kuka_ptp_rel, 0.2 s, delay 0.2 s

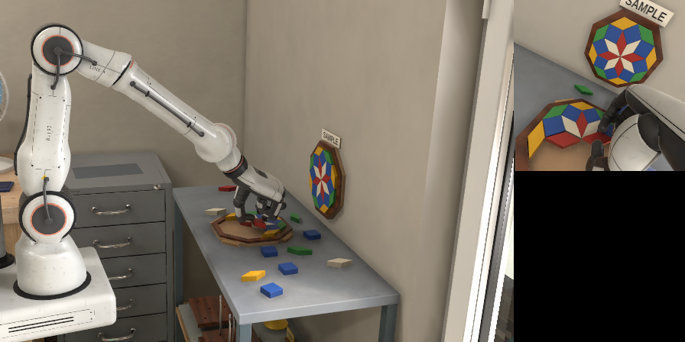R joints 3 0 128 23 17 -19, 594 37 35, 4 21 -98, 99 -13 1, 8, tips 25 47 154, 25 87 156, 9 64 89, -14 60 80, -31 59 73. Torso joints 413. Base. Camera -21 -1311 618, 39 87 -28, 92 -40 3

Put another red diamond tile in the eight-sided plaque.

PTP_REL {A1 0.27, A2 0.42, A3 0.34, A4 3.06, A5 -0.51, A6 -3.01}
GRIP(0.0)
